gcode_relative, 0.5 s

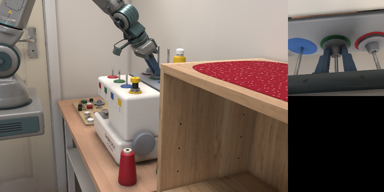R 573 -156 955, 53 0 -85, -1 100 -1, 24. Camera 114 -1116 1160, 38 88 -27, 92 -39 2

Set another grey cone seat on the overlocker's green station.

G91 G1 X-0.7 Y0.2 Z-4.1 A0.1 B0.2 C0.0 S38.5
